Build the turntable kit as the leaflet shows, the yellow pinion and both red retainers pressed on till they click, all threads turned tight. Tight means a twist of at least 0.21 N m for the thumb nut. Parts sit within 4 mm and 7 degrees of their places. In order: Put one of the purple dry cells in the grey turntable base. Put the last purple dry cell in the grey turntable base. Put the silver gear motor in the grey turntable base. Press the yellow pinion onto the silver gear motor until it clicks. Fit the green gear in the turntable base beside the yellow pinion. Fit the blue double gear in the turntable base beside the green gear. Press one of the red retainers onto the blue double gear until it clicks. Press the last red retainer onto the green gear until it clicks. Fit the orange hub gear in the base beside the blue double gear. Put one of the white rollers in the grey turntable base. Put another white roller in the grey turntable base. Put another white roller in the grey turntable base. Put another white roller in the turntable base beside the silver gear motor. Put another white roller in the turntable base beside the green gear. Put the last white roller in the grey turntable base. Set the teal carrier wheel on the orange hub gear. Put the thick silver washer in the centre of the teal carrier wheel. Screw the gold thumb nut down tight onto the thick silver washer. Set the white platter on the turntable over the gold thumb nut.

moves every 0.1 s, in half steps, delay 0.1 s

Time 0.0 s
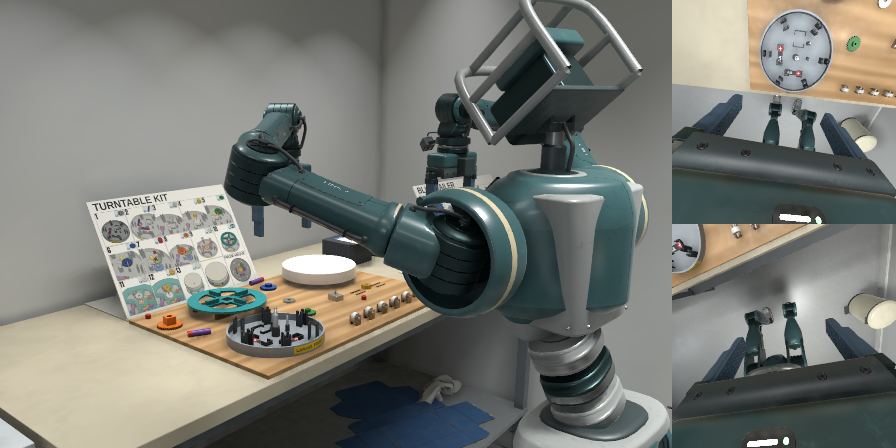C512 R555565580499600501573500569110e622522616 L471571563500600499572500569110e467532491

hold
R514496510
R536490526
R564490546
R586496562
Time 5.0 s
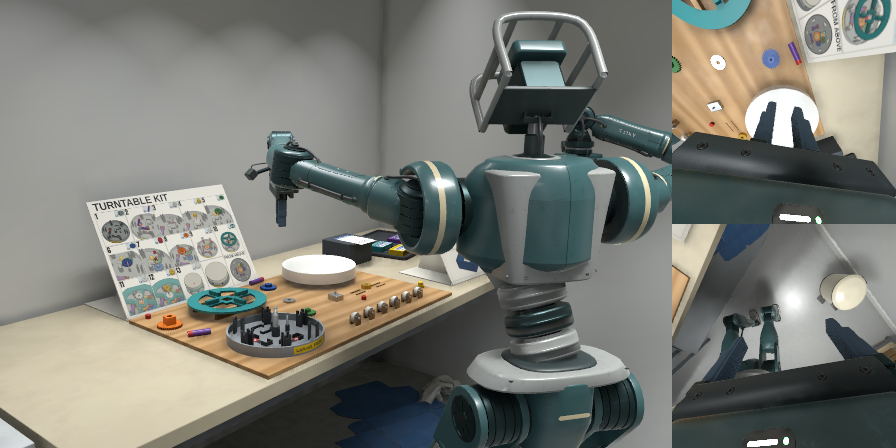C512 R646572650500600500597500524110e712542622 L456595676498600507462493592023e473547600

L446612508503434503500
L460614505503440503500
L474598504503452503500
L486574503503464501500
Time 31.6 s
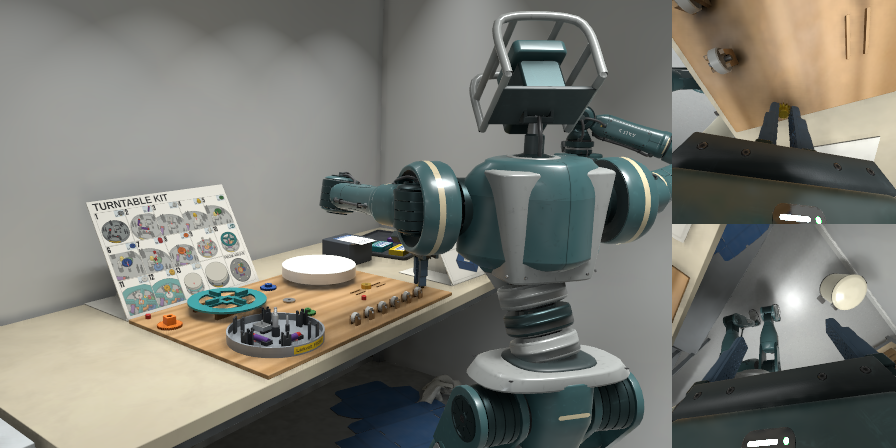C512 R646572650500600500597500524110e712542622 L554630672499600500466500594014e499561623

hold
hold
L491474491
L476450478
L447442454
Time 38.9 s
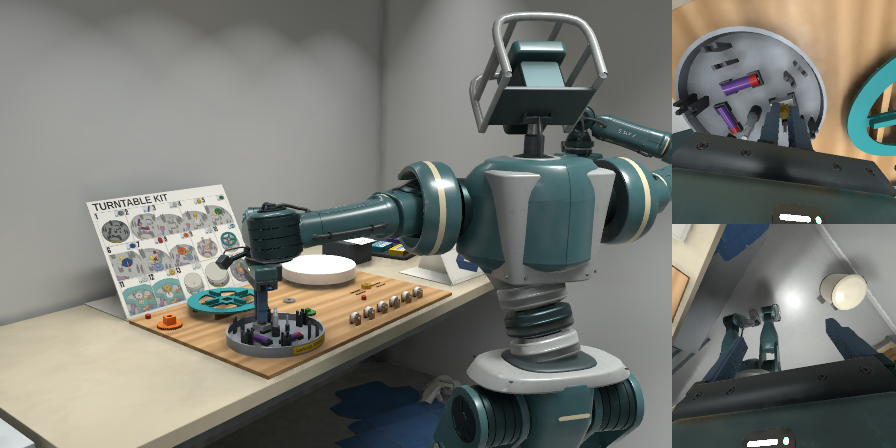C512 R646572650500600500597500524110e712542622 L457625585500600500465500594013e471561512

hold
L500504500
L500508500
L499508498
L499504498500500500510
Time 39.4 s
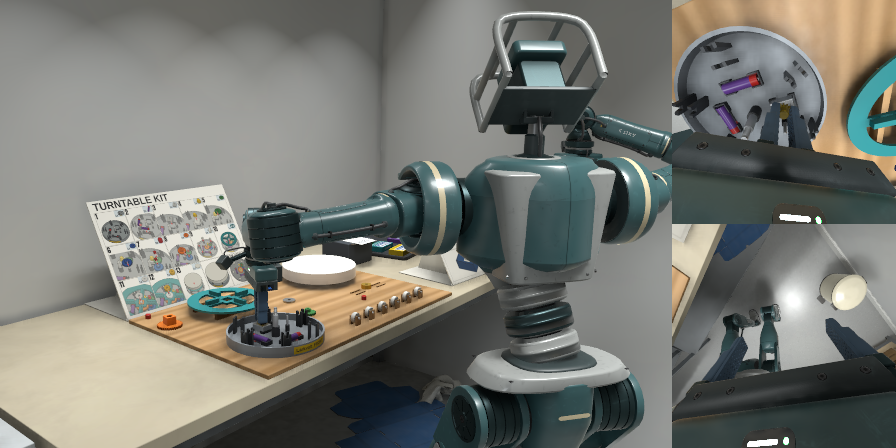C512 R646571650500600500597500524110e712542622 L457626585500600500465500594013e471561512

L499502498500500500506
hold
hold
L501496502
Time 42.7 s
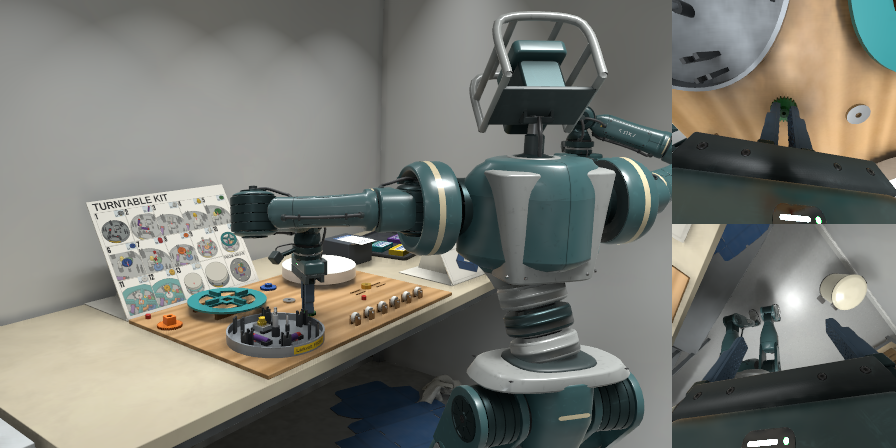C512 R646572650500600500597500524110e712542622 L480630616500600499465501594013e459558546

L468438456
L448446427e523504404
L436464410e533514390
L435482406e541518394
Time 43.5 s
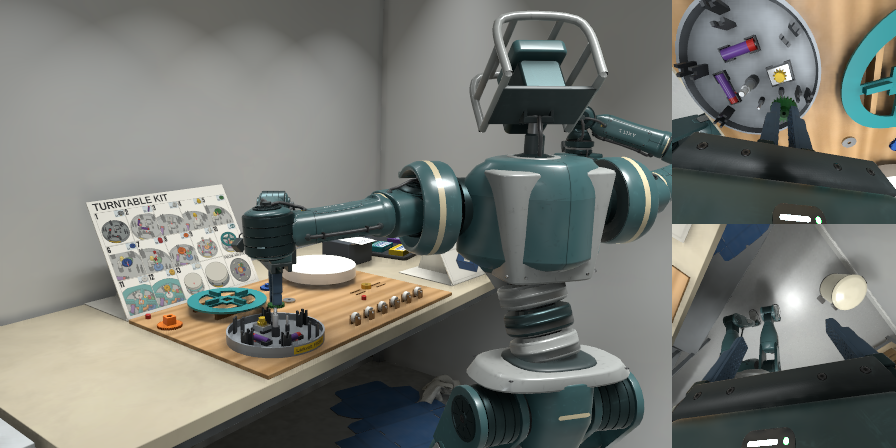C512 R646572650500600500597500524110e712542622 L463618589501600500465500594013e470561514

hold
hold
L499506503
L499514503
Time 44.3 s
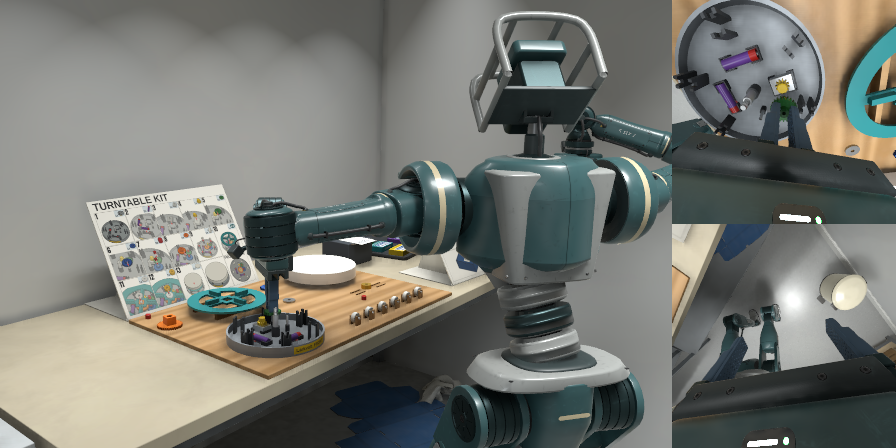C512 R646572650500600500597500524110e712542622 L462621589501600500465501594013e469560515

hold
hold
L500512500
L500524500
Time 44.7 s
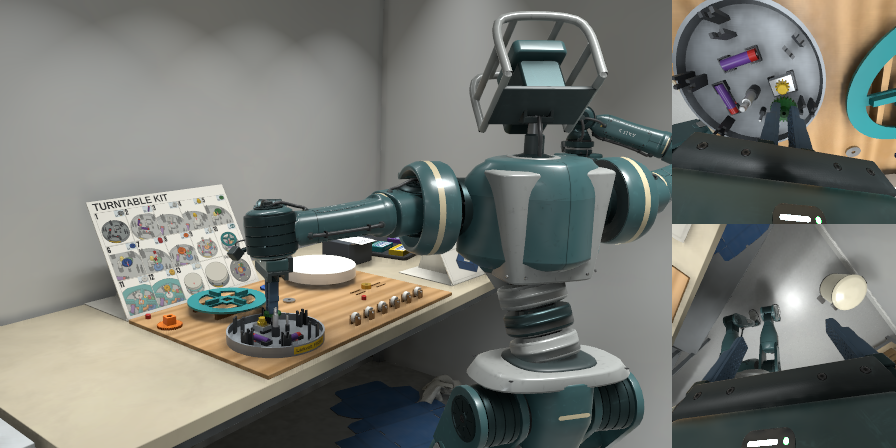C512 R646572650500600500597500524110e712542622 L462622589501600500465500594013e469560515

L500522500
L500512500
hold
L500502500500502500510
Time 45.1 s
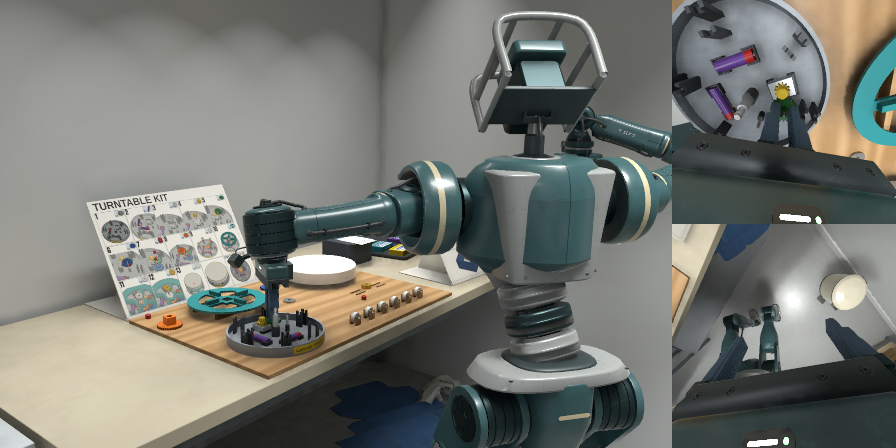C512 R646572650500600500597500524110e712542622 L462625589501600500465501594013e469560515

L500502500500502500507
hold
hold
L500496500
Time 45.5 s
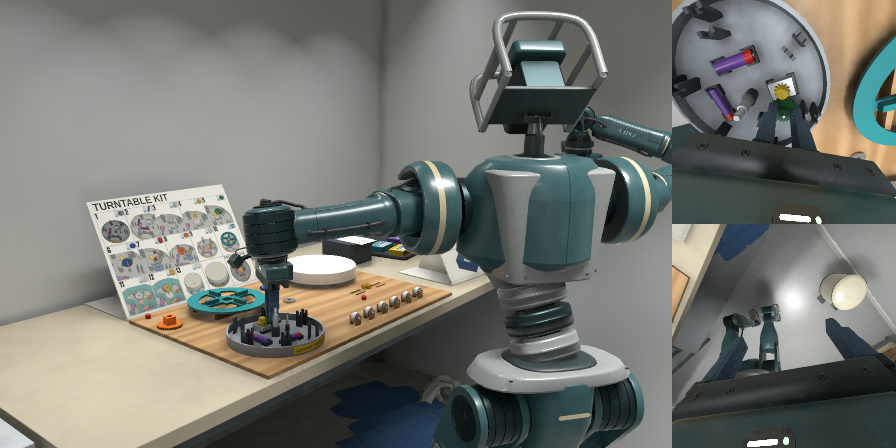C512 R646572650500600500597500524110e712542622 L462626589501600500466501594020e469560515

L500476500
L499456504e501508497
L497452528
L493462561500504500509
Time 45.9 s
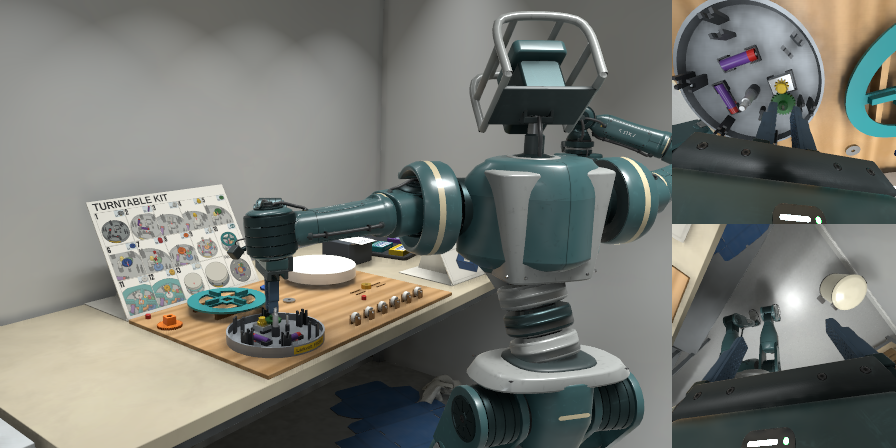C512 R646572650500600500597500524110e712542622 L462618591501600500466500594020e468561517

L490480592500506500500
L489492613500508500500
L488498622500508500500
L488502622500508500500
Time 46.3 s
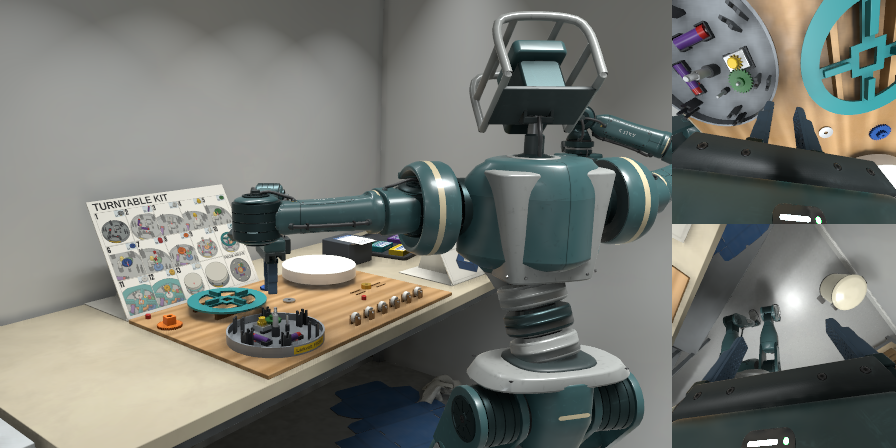C512 R646572650500600500597500524110e712542622 L459615614501600499471501596029e460557539

L488506622500508500500
L486508623501508502500e501488622
L486512623503508501500e511488621
L485518621503508501500e520494618
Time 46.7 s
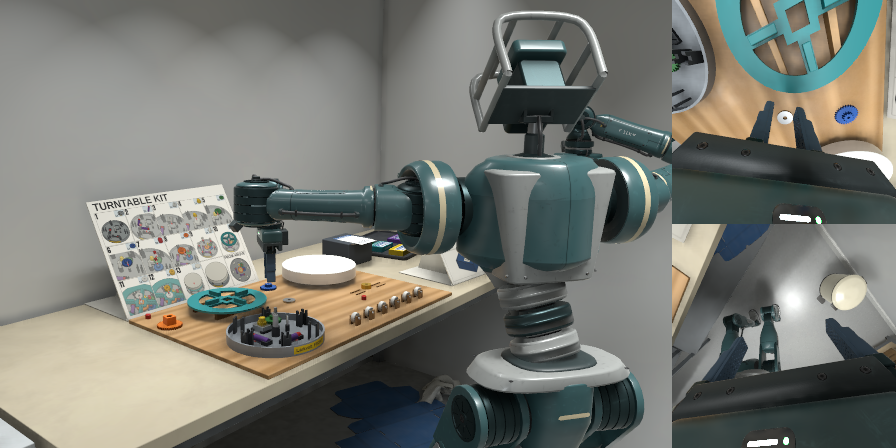C512 R646571650500600500597500524110e712542622 L456617637501600499476501597029e458556559

L487526618501508502500
L488534609501506502500
L490538585501506502500
L492538558
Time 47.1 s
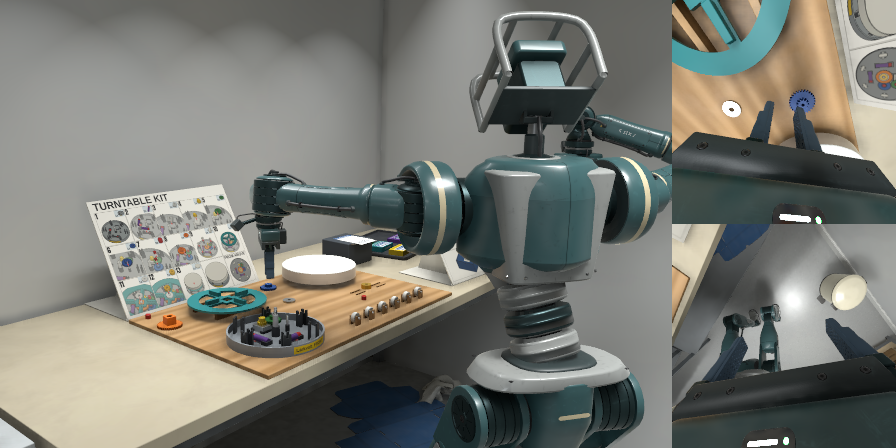C512 R646572650500600500597500524110e712542622 L454622661501600499481501598029e464556586

L493524530503502501500
hold
hold
L499500498
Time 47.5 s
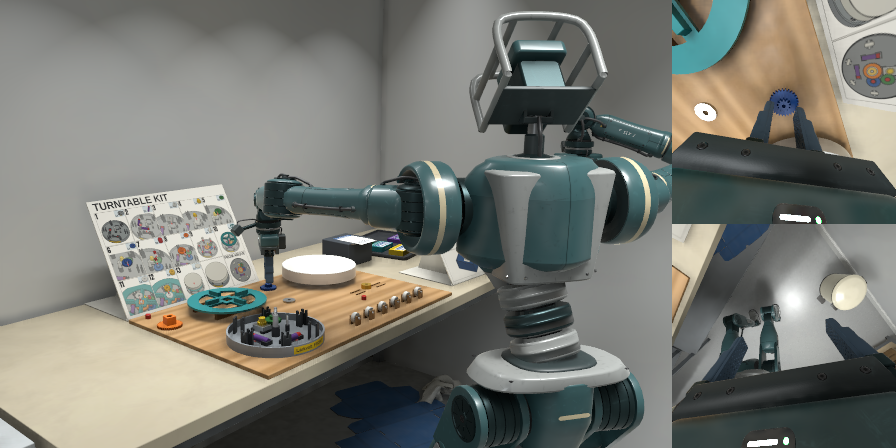C512 R646571650500600500597500524110e712542622 L453627666500600500482501598029e469559595

L500502500
L497512499
L495520497
L497520499
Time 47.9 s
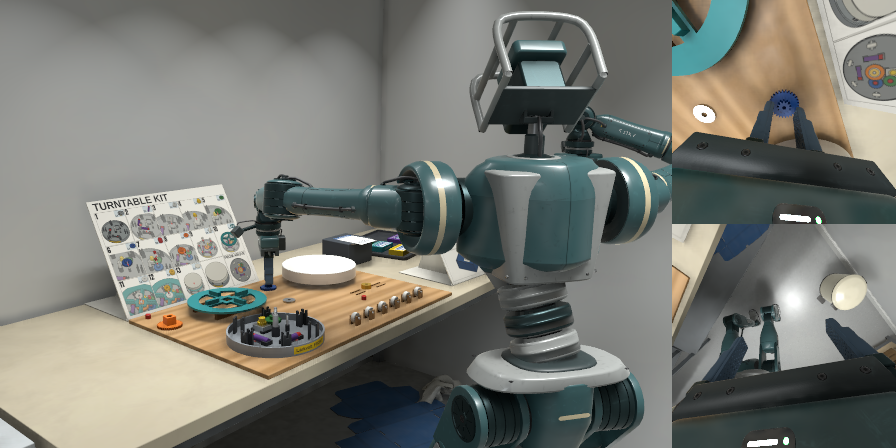C512 R646572650500600500597500524110e712542622 L452629666500600500482500598029e469560594

L500512500
hold
L500502500
L500500500501500502472
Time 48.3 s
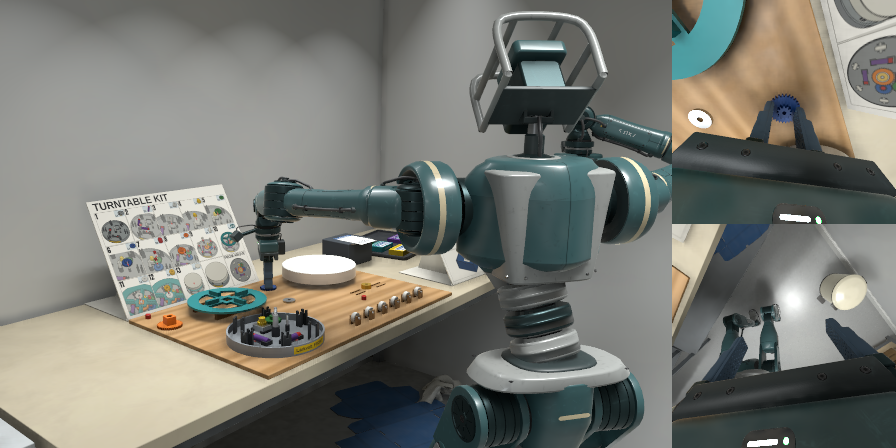C512 R646572650500600500597500524110e712542622 L452630666500600500482500598029e469561594

L500500500
L500500500500500500500
hold
hold
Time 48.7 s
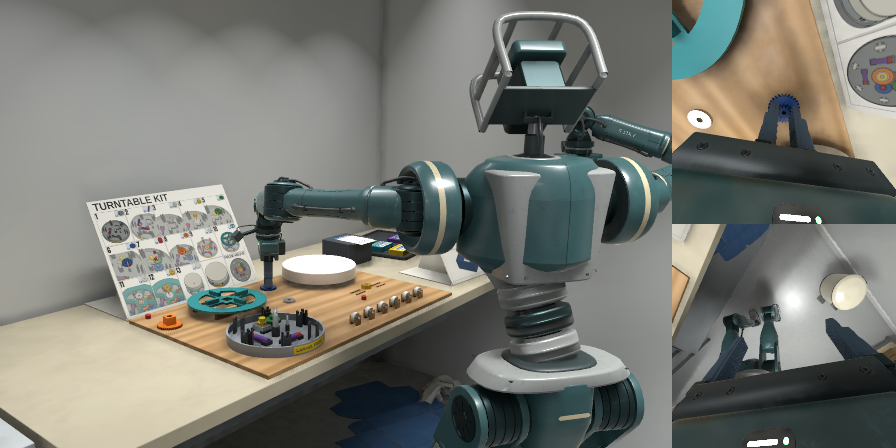C512 R646572650500600500597500524110e712542622 L452630666500600500482500598015e469561594

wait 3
L503474484
L507448464
L513442426
L523454391
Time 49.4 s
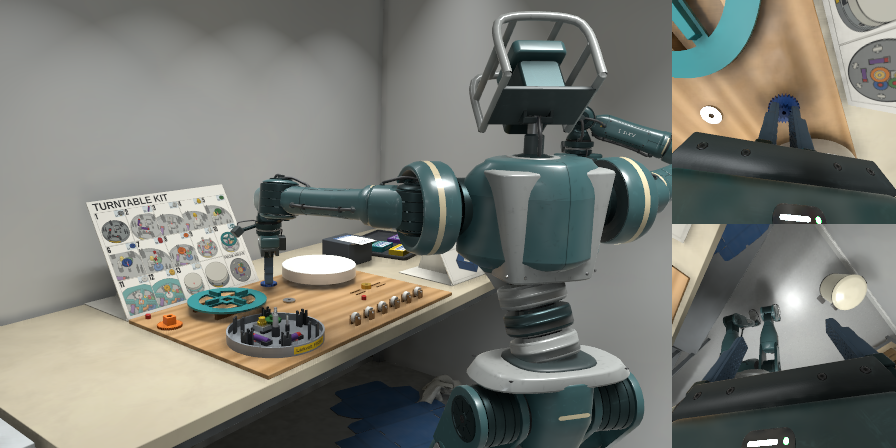C512 R646572650500600500597500524110e712542622 L453625663500600500482500598015e466558589

L527468371
L528478368
L527484367
L527490365
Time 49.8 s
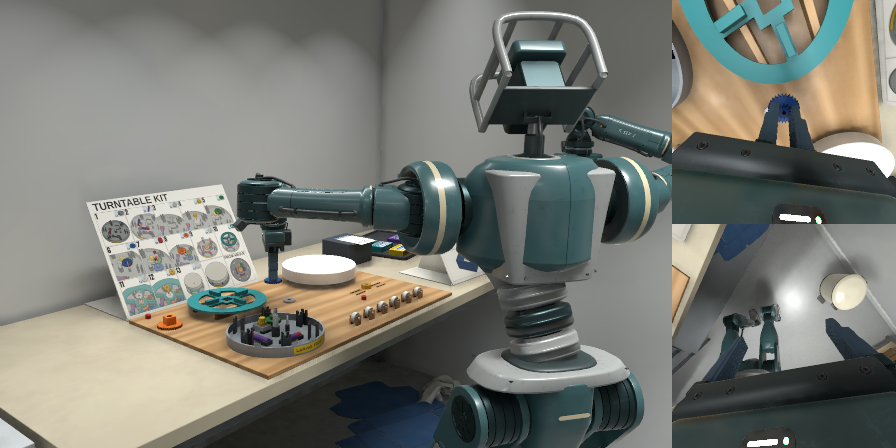C512 R646572650500600500597500524110e712542622 L459617638499600501483499598015e458556563

L527494365
L527498367
L529502366e539520371
L527506371e551524374
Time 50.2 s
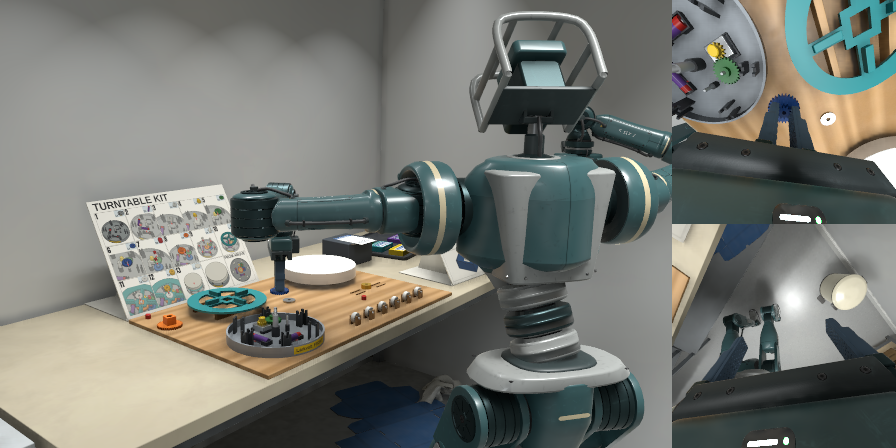C512 R646572650500600500597500524110e712542622 L466616605499600500482499598015e463559527

L523510391e553520394
L517512418e547512425
L509508457e527506460
L502502487
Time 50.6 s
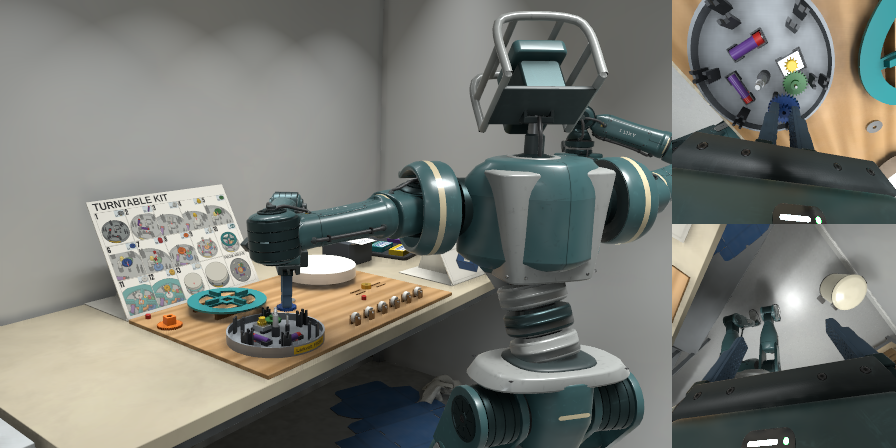C512 R646571650500600500597500524110e712542622 L471618585500600500482500598015e473562509

hold
L500500500
L500502500
L500508500
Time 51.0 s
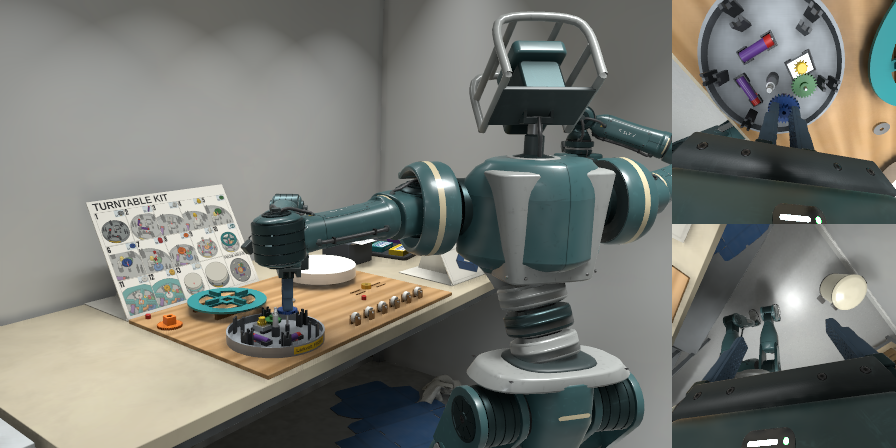C512 R646572650500600500597500524110e712542622 L471618584500600500483500598015e473562509

L499514498
L499516498
L498514501
L498508501
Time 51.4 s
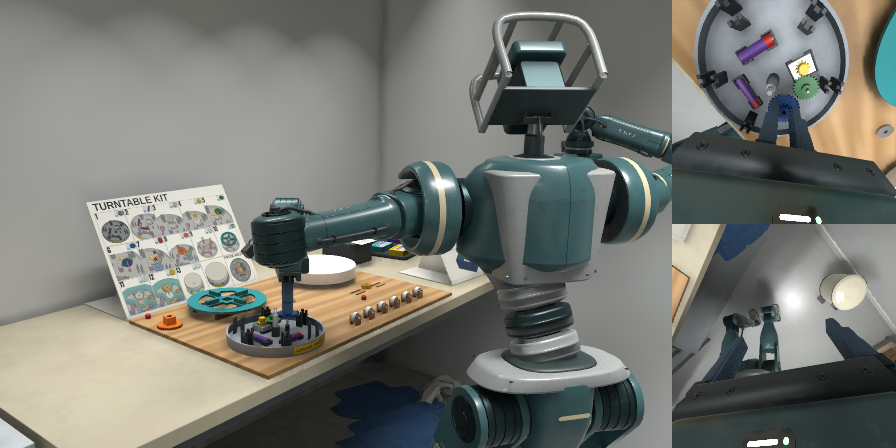C512 R646572650500600500597500524110e712542622 L471621584500600500483500598015e473562509

hold
hold
L500512500
L500524500
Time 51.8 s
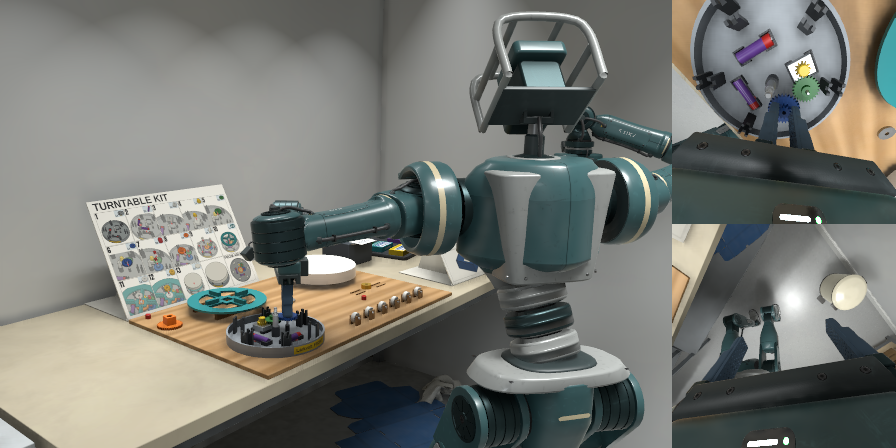C512 R646572650500600500597500524110e712542622 L471621584500600500482500598015e473561509

L500522500
L500512500
L500506500
L500502500500500500510
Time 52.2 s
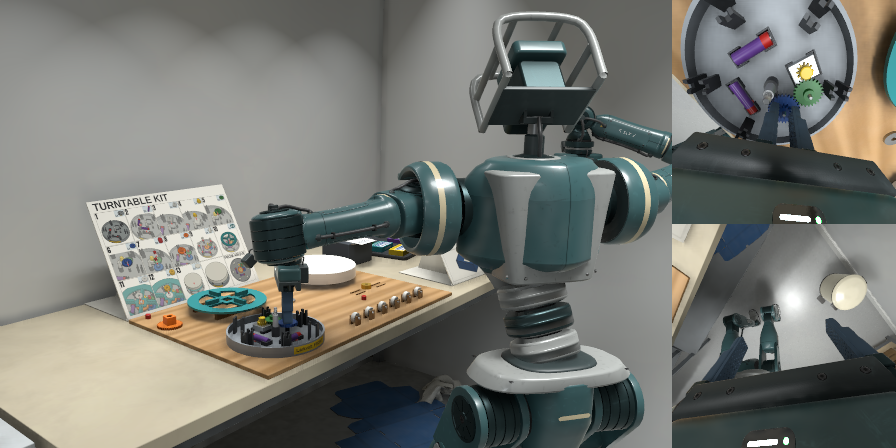C512 R646572650500600500597500524110e712542622 L471625584500600500482500598015e473561510

L500502500500500500507
hold
hold
L500496500
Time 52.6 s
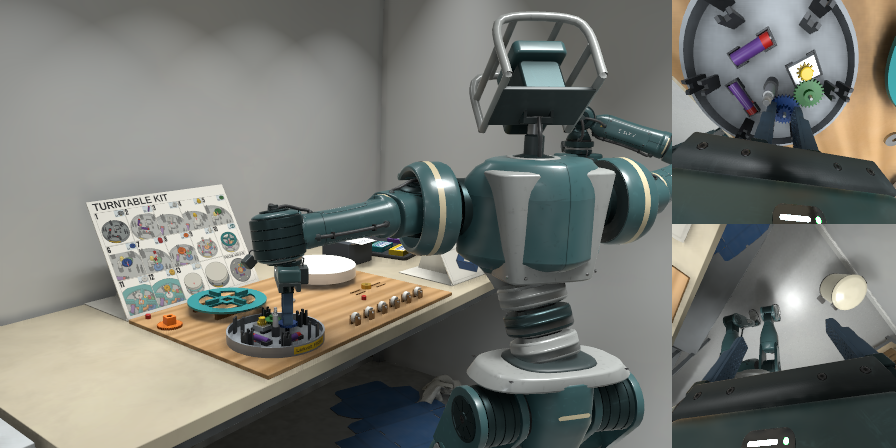C512 R646572650500600500597500524110e712542622 L471626584500600500482500598022e473561510

L501474502
L507454508
L530460540
L557478576
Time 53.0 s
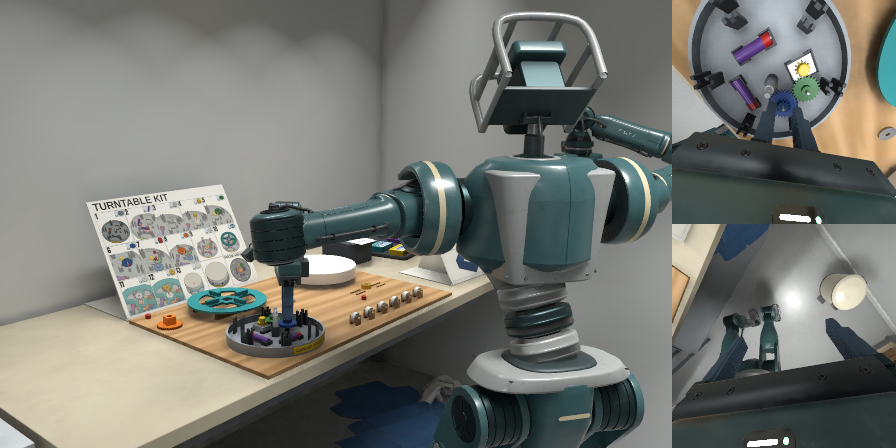C512 R646571650500600500597500524110e712542622 L472619586500600500482500598022e470561513

L573490598
L578498602
L580504602
L580506602e479484652
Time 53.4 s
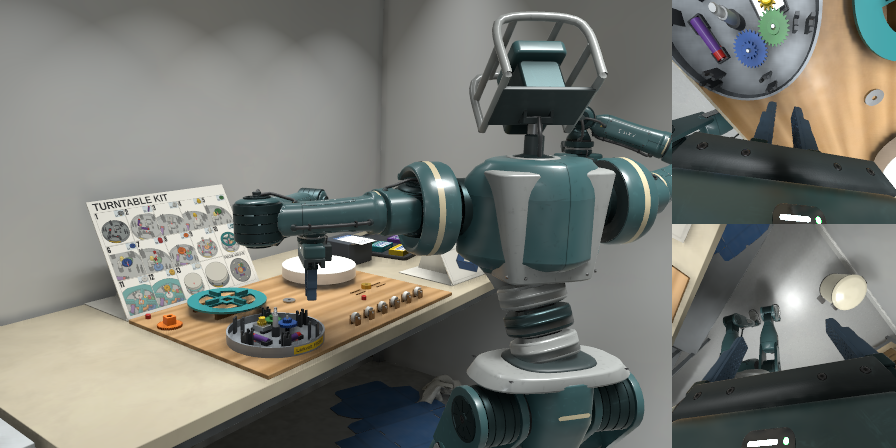C512 R646572650500600500597500524110e712542622 L487618607499600499483500598022e459558541

L581510604499500498500e496482653
L581516604e510486651
L578524601e527494645
L575530597e537500631
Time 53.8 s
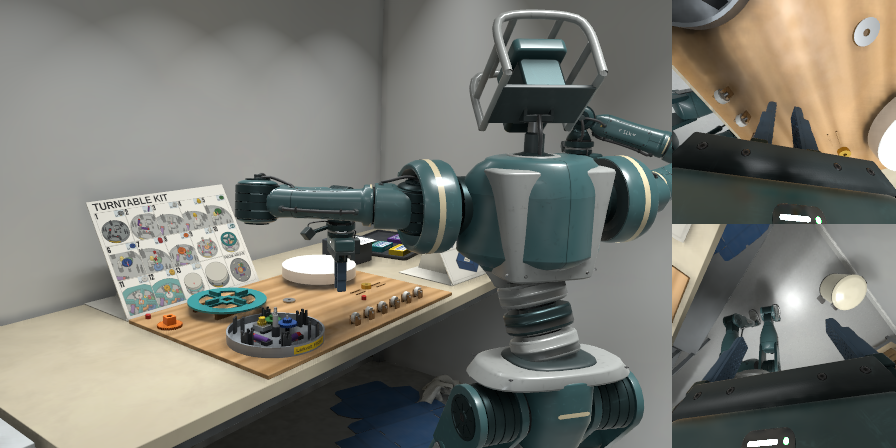C512 R646572650500600500597500524110e712542622 L504620629500600499482501598022e460555574

L558536578
L539536553
L519524525
L505510509
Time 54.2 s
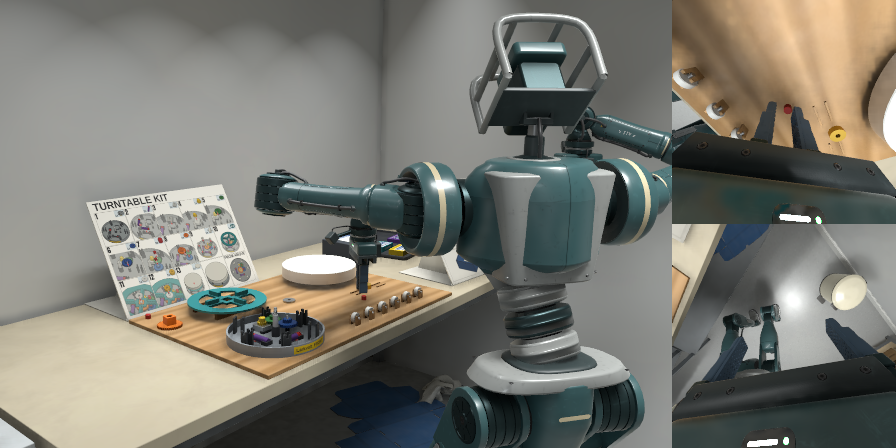C512 R646571650500600500597500524110e712543623 L515628644499600499482501598022e466557590

hold
hold
L500510500
L500520500
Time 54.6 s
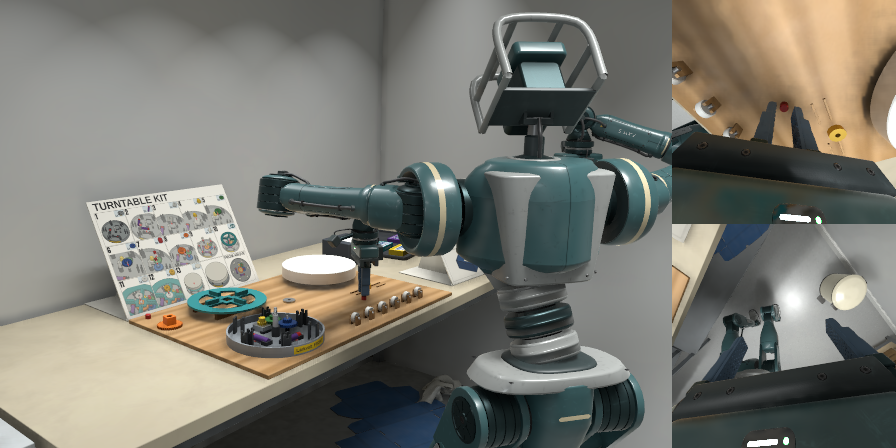C512 R646572650500600500597500524110e712543623 L515628644500600499482501598022e466557590

L500520500
L500512500
hold
hold
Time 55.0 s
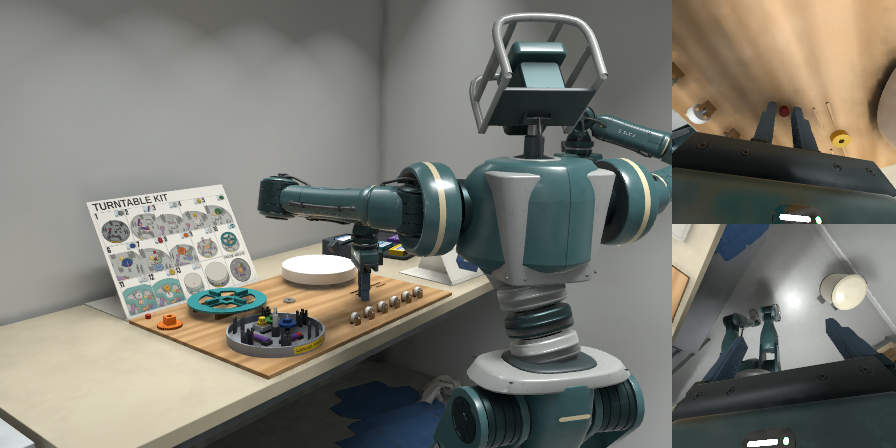C512 R646572650500600500597500524110e712543623 L515632644499600499482501598022e467558591

L500500500502500499478
hold
L500500500500500500500
hold
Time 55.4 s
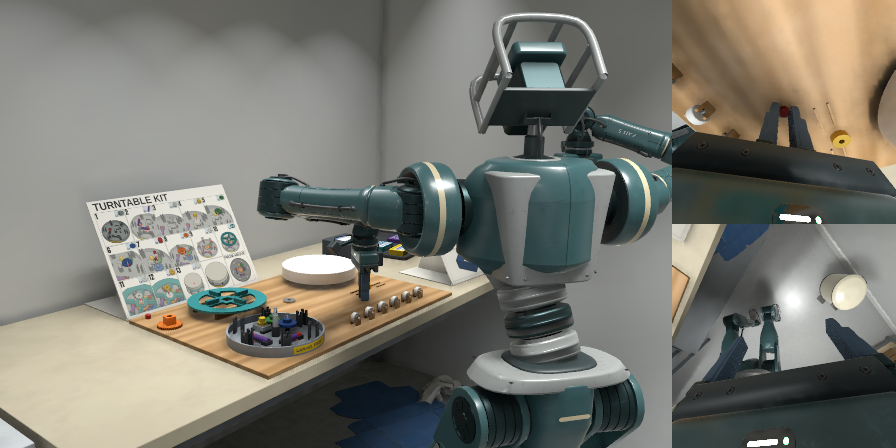C512 R646572650500600500597500524110e712543623 L515632644500600500482500598012e466558590

hold
hold
L493474492
L482452478
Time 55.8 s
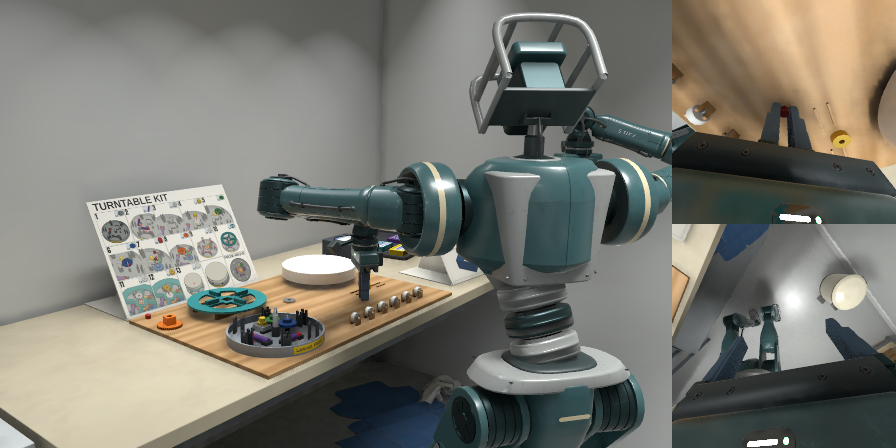C512 R646572650500600500597500524110e712543623 L515631644500600500482500598012e467558590

L460446450
L441454423
L429464408
L425476403
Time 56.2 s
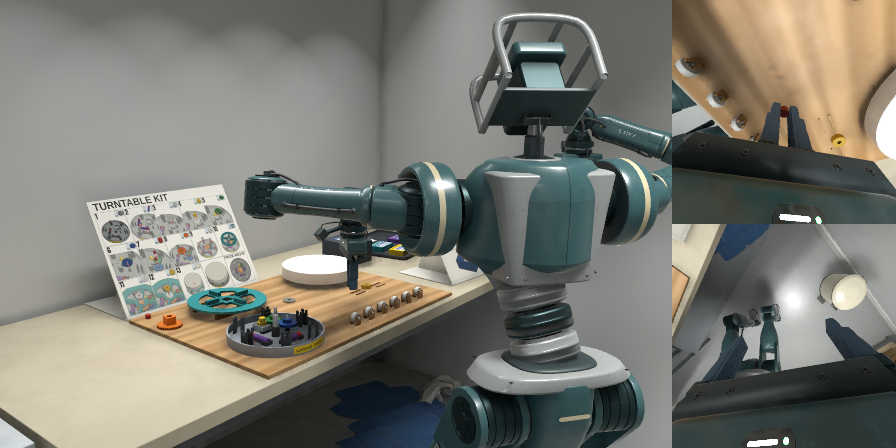C512 R646572650500600500597500524110e712543623 L503620629500600500482500598012e459555569

L425484403
L425490403
L423494401
L423498401
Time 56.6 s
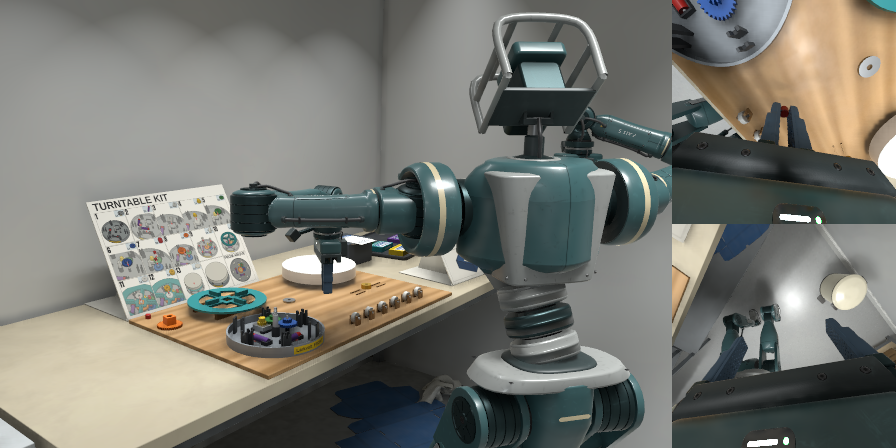C512 R646572650500600500597500524110e712543623 L490617610500600500482500598012e459557546

L425502401
L429504406e553518381
L441508423e548516410
L456512445e536508444
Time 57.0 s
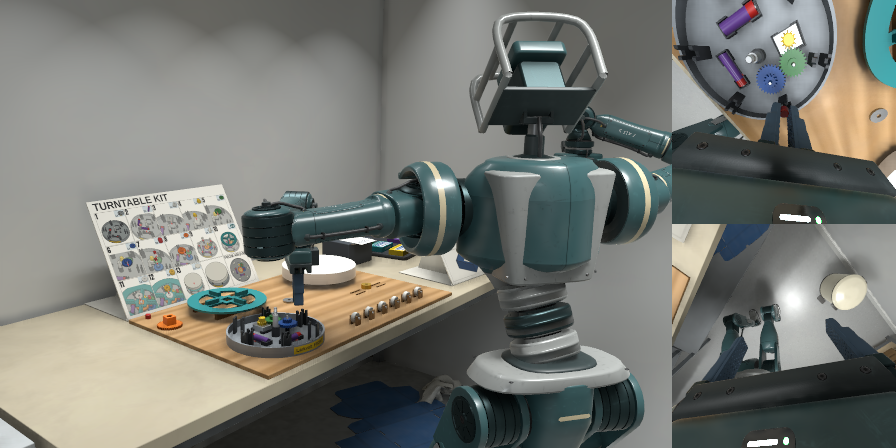C512 R646571650500600500597500524110e712542622 L474618588501600500482500598012e471562513

L475508470e520504470
L492502490
hold
hold
L501508502
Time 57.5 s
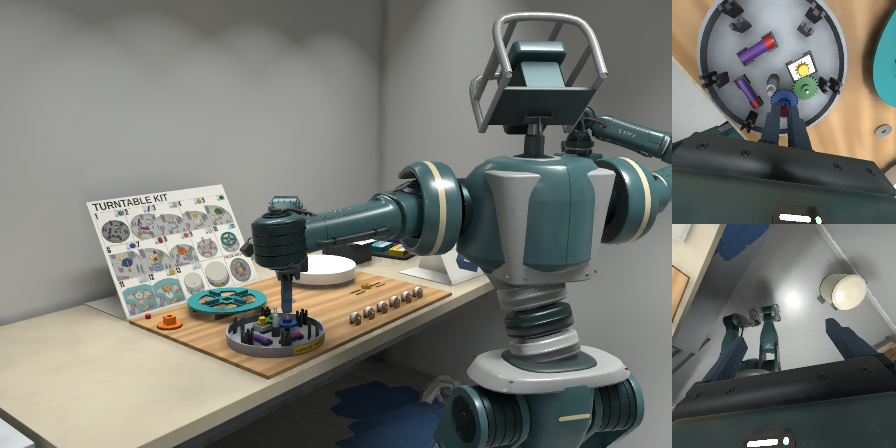C512 R646572650500600500597500524110e712542622 L471619584500600500482500598012e473562509

L501514502
L501516502
L500514500
L500510500
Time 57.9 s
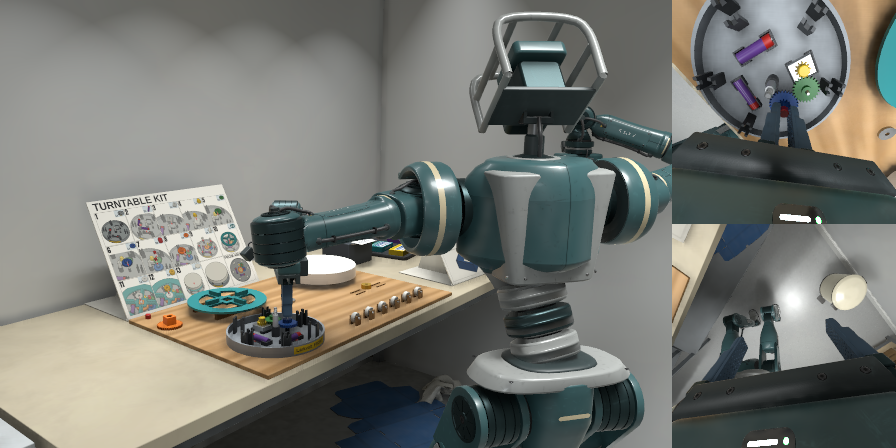C512 R646572650500600500597500524110e712542622 L471622584500600500482500598012e473562510

hold
hold
hold
L500508500
L500518500
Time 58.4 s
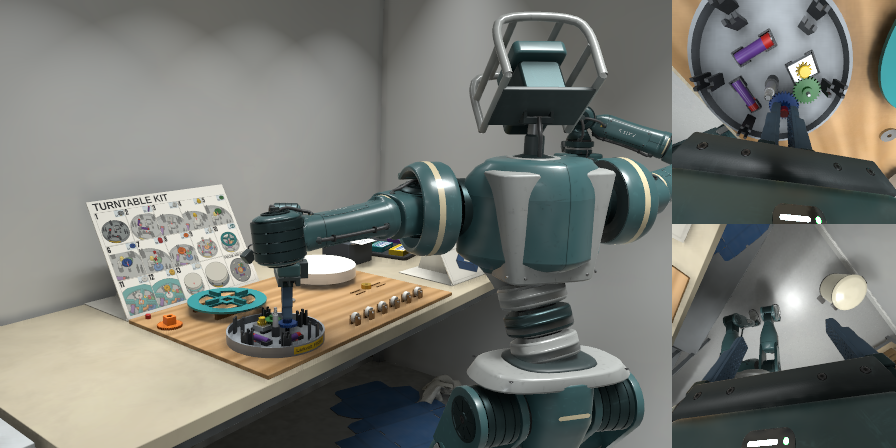C512 R646571650500600500597500524110e712542622 L471623584500600500482500598012e473562510

L500524500
L500530500
L500528500
L500524500
